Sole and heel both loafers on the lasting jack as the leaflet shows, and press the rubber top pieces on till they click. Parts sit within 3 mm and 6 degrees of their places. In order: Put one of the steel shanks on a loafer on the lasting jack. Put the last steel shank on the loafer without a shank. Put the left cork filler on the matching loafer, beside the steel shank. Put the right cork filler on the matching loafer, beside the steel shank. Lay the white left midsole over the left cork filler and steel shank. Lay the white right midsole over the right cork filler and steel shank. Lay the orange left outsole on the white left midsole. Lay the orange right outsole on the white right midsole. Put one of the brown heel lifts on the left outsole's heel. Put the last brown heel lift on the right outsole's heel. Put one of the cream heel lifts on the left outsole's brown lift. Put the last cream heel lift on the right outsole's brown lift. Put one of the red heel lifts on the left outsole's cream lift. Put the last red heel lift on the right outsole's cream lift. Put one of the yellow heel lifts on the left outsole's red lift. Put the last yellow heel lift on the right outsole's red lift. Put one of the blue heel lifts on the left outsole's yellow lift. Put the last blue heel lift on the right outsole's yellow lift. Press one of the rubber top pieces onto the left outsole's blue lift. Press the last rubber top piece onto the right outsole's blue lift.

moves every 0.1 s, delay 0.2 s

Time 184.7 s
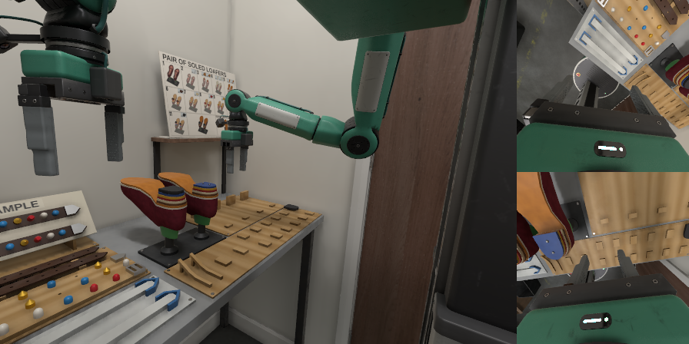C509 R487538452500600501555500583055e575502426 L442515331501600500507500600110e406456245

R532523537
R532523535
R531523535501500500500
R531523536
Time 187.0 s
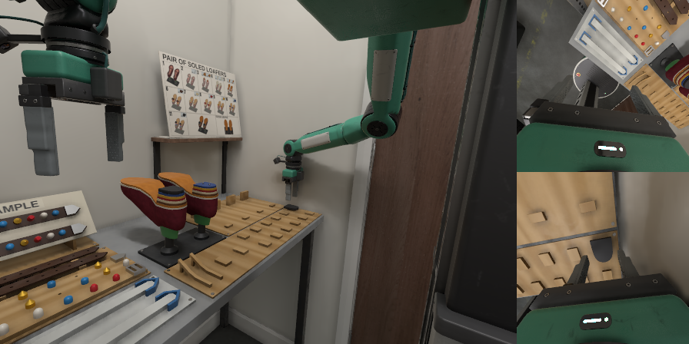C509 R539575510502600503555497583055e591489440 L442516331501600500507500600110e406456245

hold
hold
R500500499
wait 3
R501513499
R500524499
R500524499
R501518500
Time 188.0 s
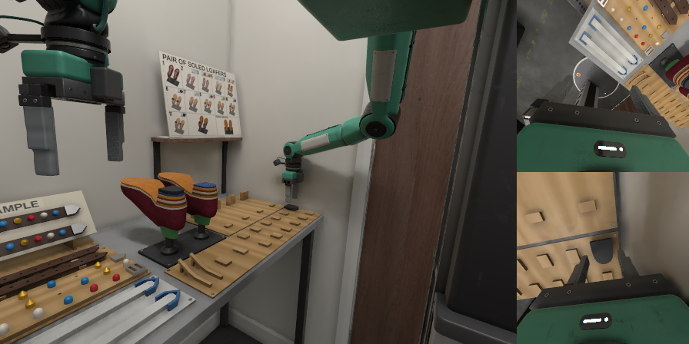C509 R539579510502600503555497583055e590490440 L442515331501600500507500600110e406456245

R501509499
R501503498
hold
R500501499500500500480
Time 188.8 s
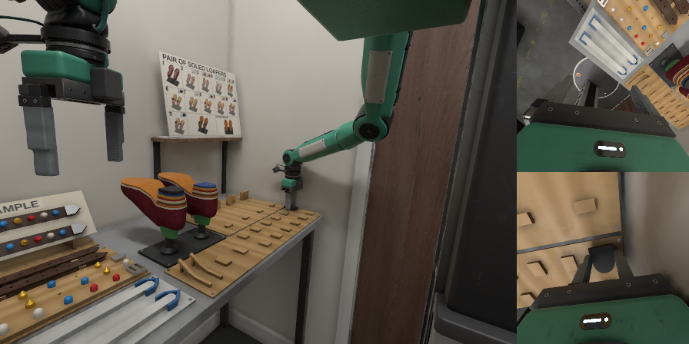C509 R539585510502600503555497583042e586492440 L442515331501600500507500600110e406456245

hold
R499486497
R495473493500500500504
R487470483
R477473472
R470475466
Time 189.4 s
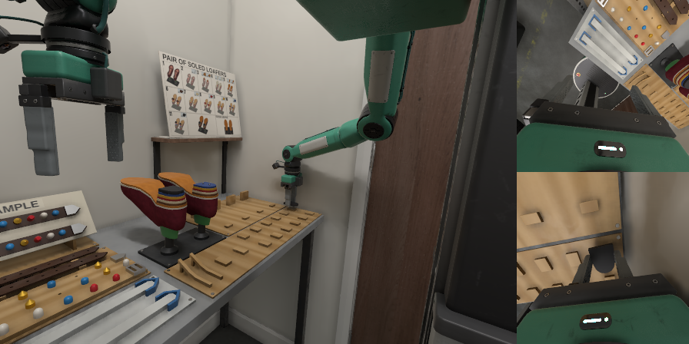C509 R537578508502600503555496583042e591490438 L442515331501600500507500600110e406456245

R467476464e499508489
R468475464
R468476463
R468476464
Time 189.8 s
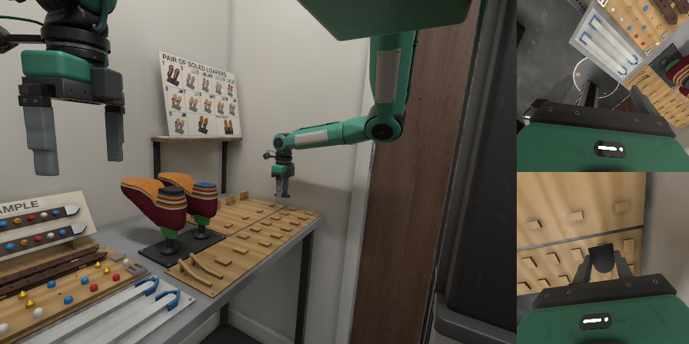C509 R523566494502600503555497583042e592493434 L442516331501600500507500600110e406456245

R468476463
R468476464
R468476464
R468476464
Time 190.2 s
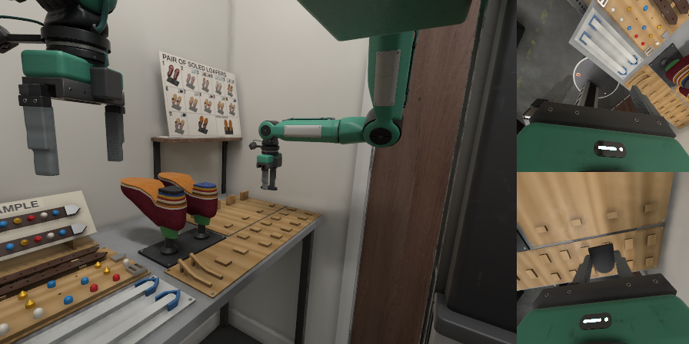C509 R508555478502600503555497583042e587497431 L442515331501600500507500600110e406456245

R468476463
R468476463
R467478463
R466483462
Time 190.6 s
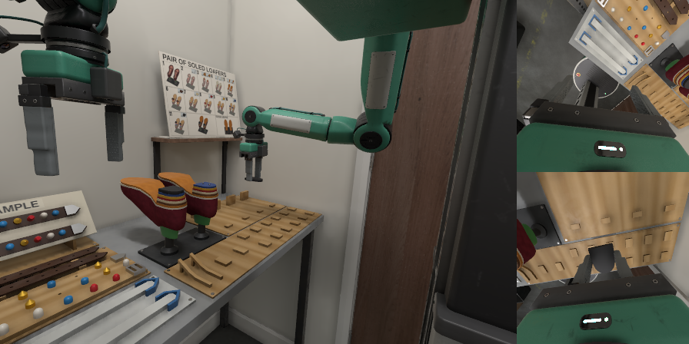C509 R493544463502600503555497583042e577500429 L442515331501600500507500600110e406456245

R465489461
R465496461
R465501461
R468505464
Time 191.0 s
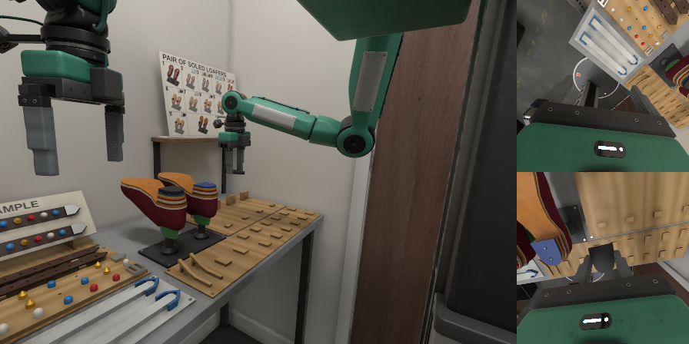C509 R477537447502600503555497583042e562504424 L442516331501600500507500600110e406456245

R473506469
R481504478
R489503487
R495502494
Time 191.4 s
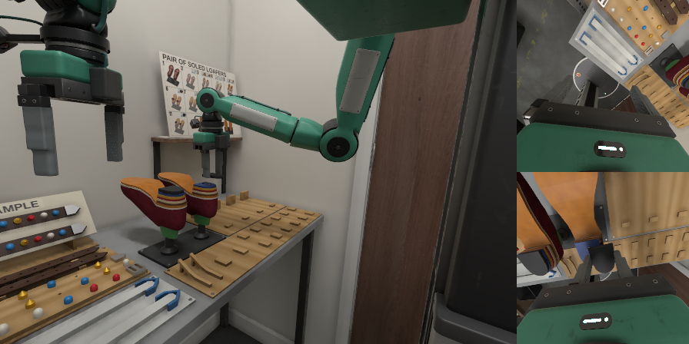C509 R464539432502600503555497583042e551506418 L442516331501600500507500600110e406456245

R499501498
hold
R501500500500500500490
R501500500
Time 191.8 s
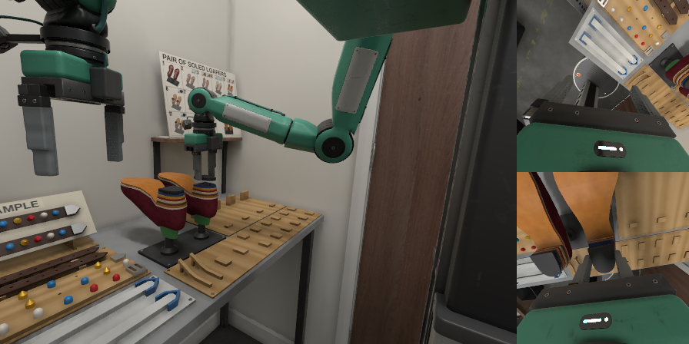C509 R461539430502600502555497583044e550507417 L442516331501600500507500600110e406456245

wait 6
R502501500
hold
R501500500
hold
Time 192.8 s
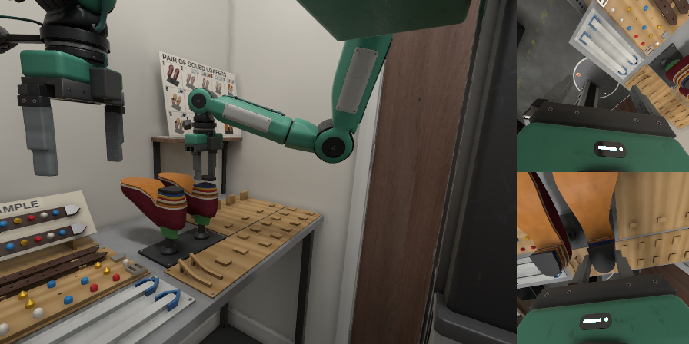C509 R462539430502600502555497583045e550506417 L442516331501600500507500600110e406456245

R501501500
R501505500
R501509500500499500500
R501510500
R501510500
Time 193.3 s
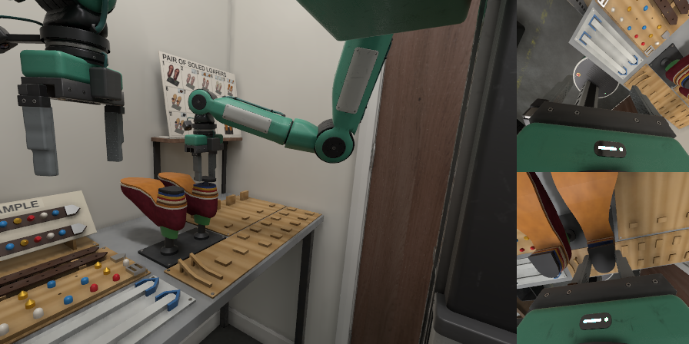C509 R461541430502600502555497583045e550507417 L442516331501600500507500600110e406456245

R500511499
R501513499
R501514499
hold
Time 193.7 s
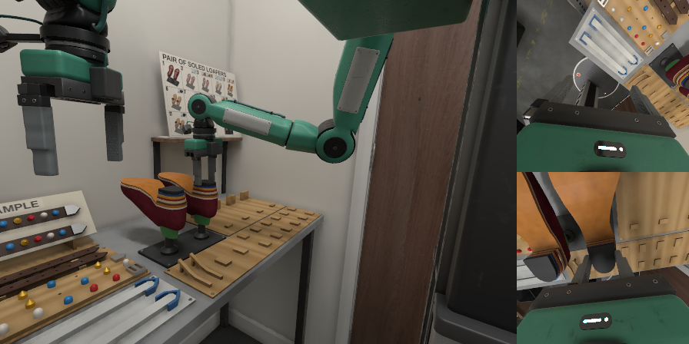C509 R461543430502600503555496584045e550507417 L442515331500600500507500600110e406456245

hold
hold
R502507499
R502502499
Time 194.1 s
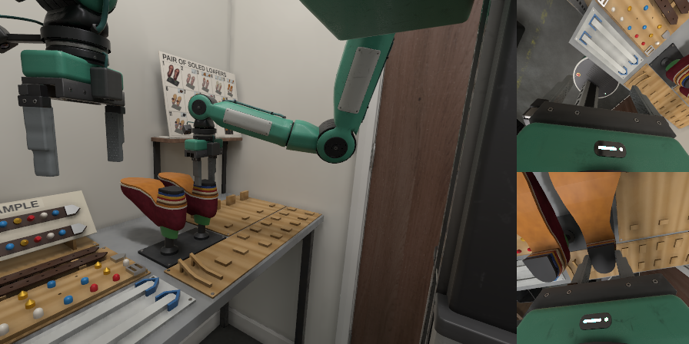C509 R461543430501600504554496584045e550507417 L442516331500600500508500600110e406456245

R502499499
R501498499
hold
R501497499
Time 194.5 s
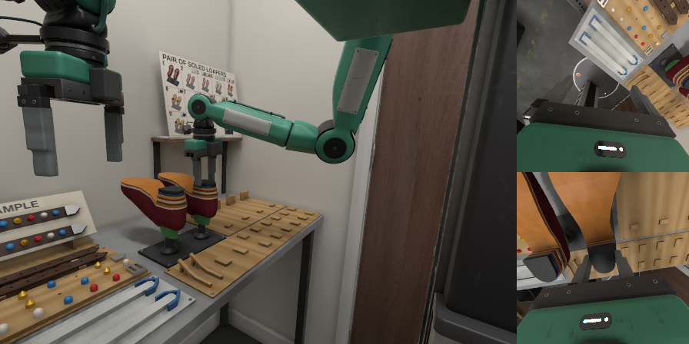C509 R461543430502600503554497584045e550507417 L442516331501600500507500600110e406457245

hold
hold
R501499499
R501500499500500500510
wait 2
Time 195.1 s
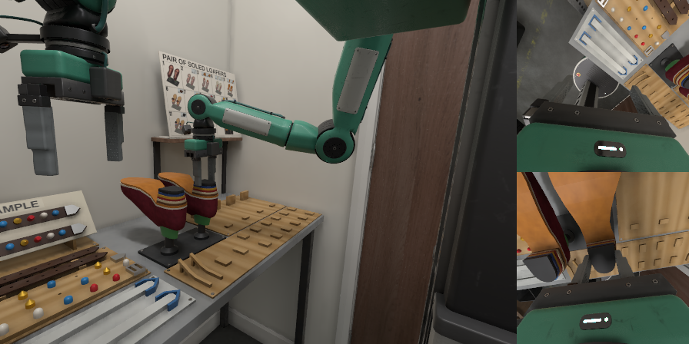C509 R461543430502600503554497584051e550507417 L442515331501600500507500600110e406456245

hold
R502502500
hold
R501501500
hold
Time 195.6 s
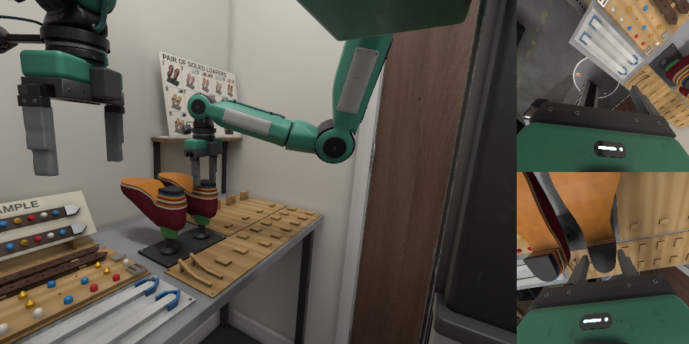C509 R461543430502600503554497584055e550507417 L442516331501600500507500600110e406456245

hold
R502488500500500500514
R504476502500500500526
R512476508
R522482514500500500510
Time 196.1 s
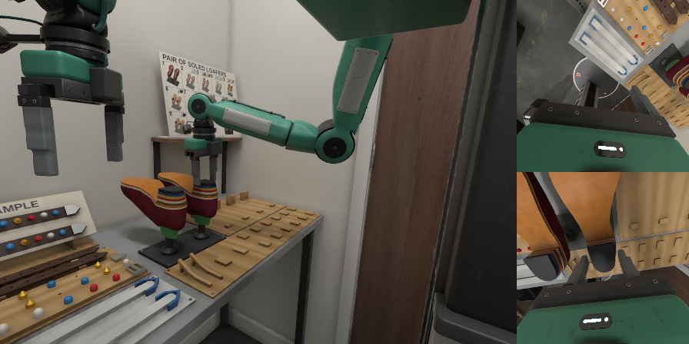C509 R462539430502600503554497584078e550506418 L442516331501600500507500600110e406456245

R532489521
R539495525500500500510
R541498527
R540498526500500500507
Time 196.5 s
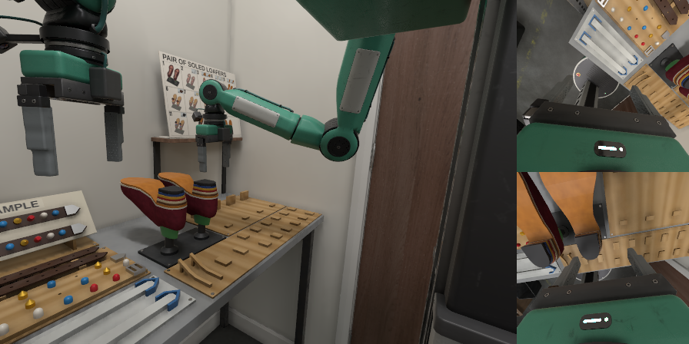C509 R472532438502600503554497584100e561505422 L442516331501600500507500600110e406456245

R535498523
R528499518
R520499513
R513499508
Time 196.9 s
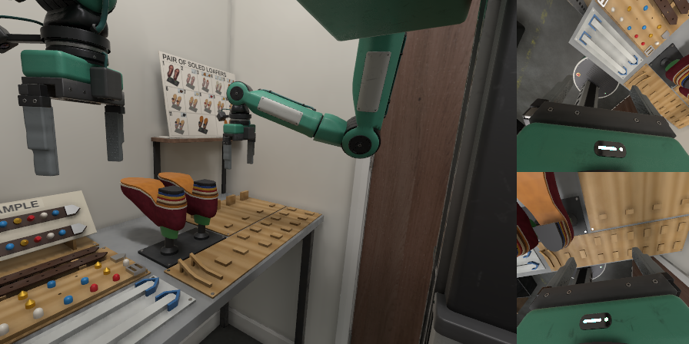C509 R489531448501600503554497584108e575502426 L442515331501600500507500600110e406456245

R506500503
hold
hold
hold
